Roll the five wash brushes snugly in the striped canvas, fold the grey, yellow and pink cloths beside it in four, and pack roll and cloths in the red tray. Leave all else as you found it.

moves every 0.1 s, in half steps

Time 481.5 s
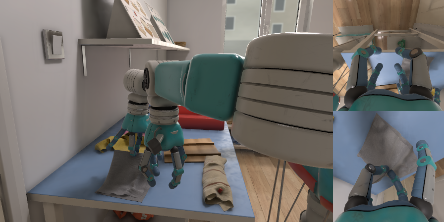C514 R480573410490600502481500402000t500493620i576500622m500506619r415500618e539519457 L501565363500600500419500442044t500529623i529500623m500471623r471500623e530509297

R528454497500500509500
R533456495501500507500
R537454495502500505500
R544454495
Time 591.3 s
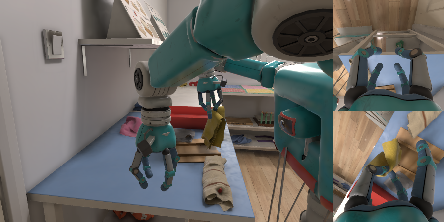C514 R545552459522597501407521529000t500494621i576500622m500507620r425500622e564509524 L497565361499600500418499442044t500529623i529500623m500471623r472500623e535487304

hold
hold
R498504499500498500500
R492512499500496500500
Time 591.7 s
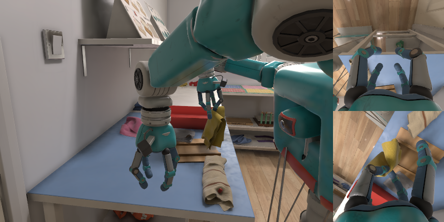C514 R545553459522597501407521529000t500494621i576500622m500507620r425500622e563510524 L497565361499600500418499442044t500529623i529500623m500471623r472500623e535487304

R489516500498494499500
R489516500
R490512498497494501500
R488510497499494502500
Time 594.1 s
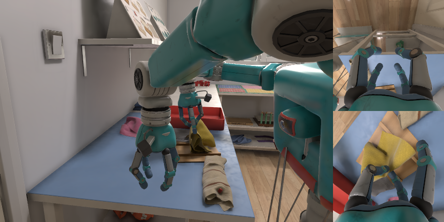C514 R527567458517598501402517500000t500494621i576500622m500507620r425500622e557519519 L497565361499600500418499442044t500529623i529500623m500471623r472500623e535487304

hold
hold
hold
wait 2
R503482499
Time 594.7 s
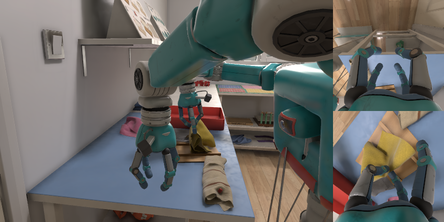C514 R527567458517599501401517500000t500494621i576500622m500507620r425500622e557519519 L497565361499600500418499442044t500529623i529500623m500471623r472500623e535487304

R505468498
R507462499
R507462503
R506462505
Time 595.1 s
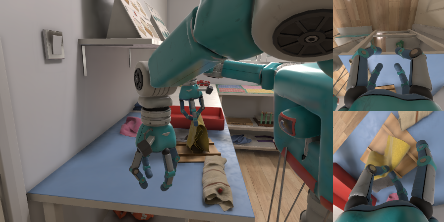C514 R528559458517599501401517500000t500494621i576500622m500507620r425500622e558516519 L497565361499600500418499442044t500529623i529500623m500471623r472500623e535487304

R504464506500498500500
R505464509500490500500e509468504 Le500498500
R502466514499480502500e513462506
R503468519498474504500e514472508
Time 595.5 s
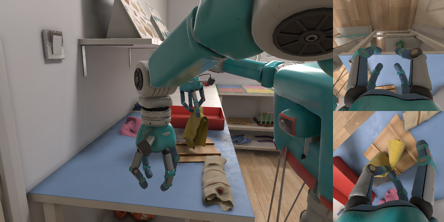C514 R528552461516599502402516490000t500494621i576500622m500507620r425500622e560510520 L497565361499600500418499442044t500529623i529500623m500471623r472500623e535487304

R501472522499472502500e513484510
R498476525497472503500e517480512
R497480527497470503500e522474514
R495484531498470504500
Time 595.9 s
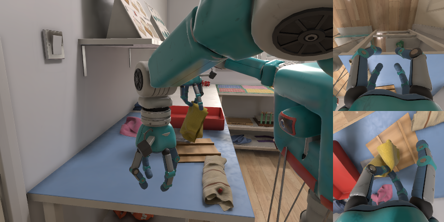C514 R527548466514599503406514469000t500494621i576500622m500507620r425500622e563505523 L497565361499600500418499442044t500529623i529500623m500471623r472500623e535487304

R494488532498472504500
R493490534498472504500
R493492534498472504500
R494494532499470502500
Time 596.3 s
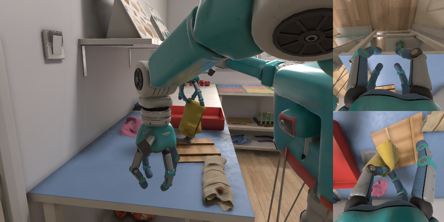C514 R526546474511599504414511450000t500494621i576500622m500507620r425500622e567505526 L497565361499600500418499442044t500529623i529500623m500471623r472500623e535487304

R494496532499470502500
R493496534498470504500
R493498534497472503500
R493498534497472503500
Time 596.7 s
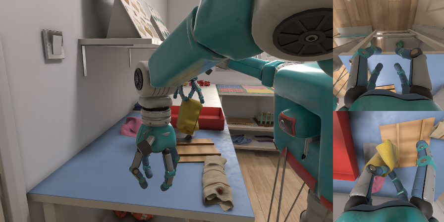C514 R524547481508600503427508432000t500494621i576500622m500507620r425500622e570506529 L497565361499600500418499442044t500529623i529500623m500471623r472500623e535487304

R494500532498470504500
R494498532498470504500
R494500532498470504500
R492500534498472504500
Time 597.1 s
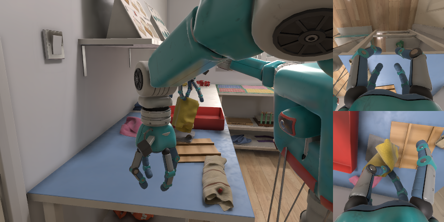C514 R522547488505600503444505418000t500494621i576500622m500507620r425500622e574507532 L497565361499600500418499442044t500529623i529500623m500471623r472500623e535487304

R492500534498472504500
R494500532498470504500
R493500534498470504500
R492500534497470503500
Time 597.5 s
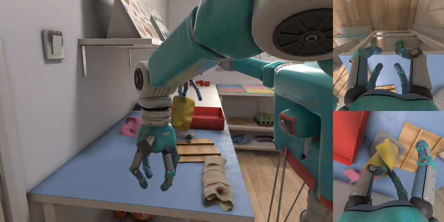C514 R520548495502600502463503407000t500494621i576500622m500507620r425500622e578508534 L497565361499600500418499442044t500529623i529500623m500471623r472500623e535487304

R492500532497472501500
R494500532499472502500
R495500531498472504500
R497500521498482504500
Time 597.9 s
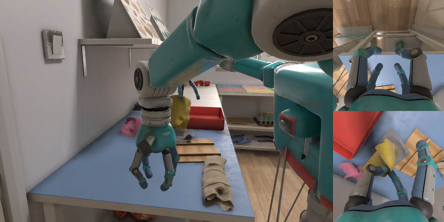C514 R518548502500600500482500402000t500494621i576500622m500507620r425500622e580509536 L497565361499600500418499442044t500529623i529500623m500471623r472500623e535487304

hold
hold
hold
hold
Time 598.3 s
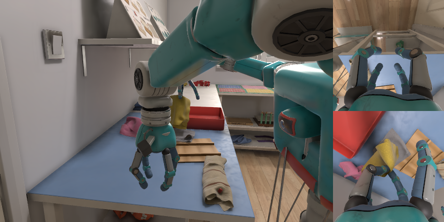C514 R518549502500600500483500401000t500494621i576500622m500507620r425500622e581509536 L497565361499600500418499442044t500529623i529500623m500471623r472500623e535487304

hold
hold
hold
hold
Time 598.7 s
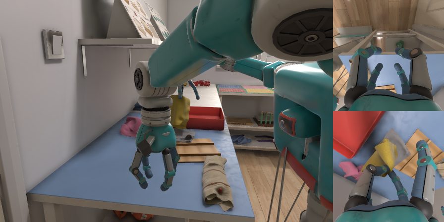C514 R518549502500600500483500401000t500494621i576500622m500507620r425500622e581509536 L497565361499600500418499442044t500529623i529500623m500471623r472500623e535487304

hold
hold
hold
hold
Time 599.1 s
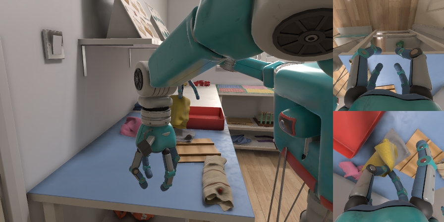C514 R518549502500600500483500401000t500494621i576500622m500507620r425500622e581509536 L497565361499600500418499442044t500529623i529500623m500471623r472500623e535487304

hold
hold
hold
hold
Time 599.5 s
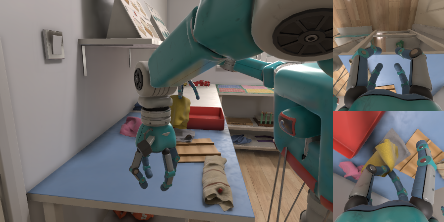C514 R518549502500600500483500401000t500494621i576500622m500507620r425500622e581509536 L497565361499600500418499442044t500529623i529500623m500471623r472500623e535487304

hold
hold
hold
hold
